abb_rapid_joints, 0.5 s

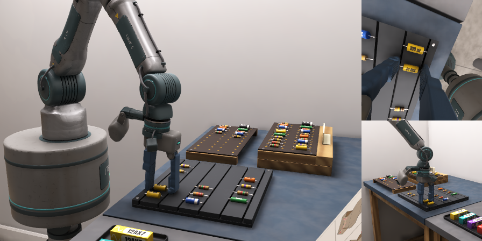R joints 48 33 110 -4 43 -112, 345 -374 14, -11 4 -99, -91 39 12, 50. Torso joints 161. Camera 392 -1283 394, 3 97 -23, 100 -3 -1
MoveAbsJ [48.4,32.9,109.9,-4.4,43.2,-112.0], vmax, fine, tool0;
g_MoveTo 49.9;
Set_torso [161.0];

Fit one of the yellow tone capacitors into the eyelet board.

MoveAbsJ [48.4,33.1,109.1,-4.3,44.5,-112.1], vmax, fine, tool0;
g_MoveTo 42.9;
